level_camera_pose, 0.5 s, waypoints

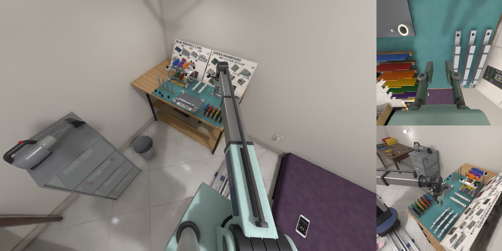R 238 725 850, 0 100 0, 55 0 83, 28. Base. Camera 826, 0 82 57, 100 0 0
R560681463500600500555500583028 B500500500

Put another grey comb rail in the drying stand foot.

R578689467500600500555500583028
